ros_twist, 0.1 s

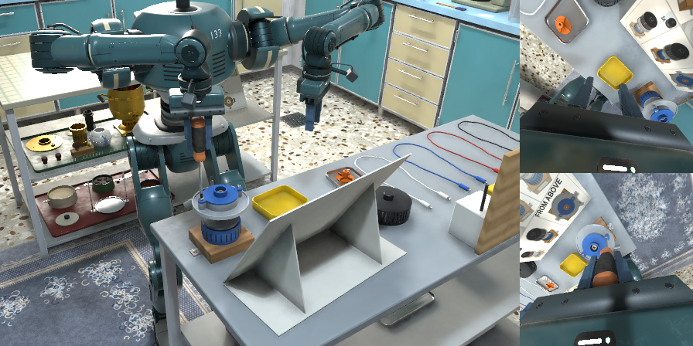R 479 -106 297, 1 1 -100, -23 -97 -1, 29. L 391 224 253, 0 0 -100, 70 -71 0, 46. Base. Camera 1437 -393 822, -78 35 -51, 40 92 2

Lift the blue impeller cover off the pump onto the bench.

right_twist: {linear: {x: -0.003, y: 0.001, z: 0.000}, angular: {x: 0.01, y: 0.03, z: 0.25}}
right_gripper: {position: 0.000}
left_twist: {linear: {x: 0.000, y: 0.000, z: 0.000}, angular: {x: 0.00, y: 0.00, z: 0.00}}
left_gripper: {position: 0.046}
cmd_vel: {linear: {x: 0.000, y: 0.000}, angular: {z: 0.00}}
